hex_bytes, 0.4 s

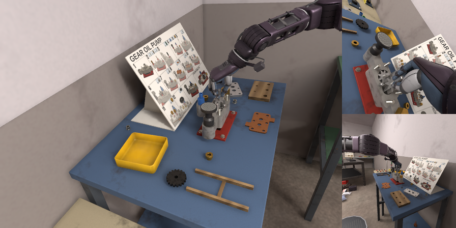R 124 399 666, -2 99 11, -100 -1 -5, 1, tips 13 31 104, 21 45 106, 5 44 105, -9 36 47, -19 36 43. Base. Camera 518, -6 57 82, 100 10 0

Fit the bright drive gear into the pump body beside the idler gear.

7B67CF84973196681AFFF800800800800800800800800800800800800800800800800800800
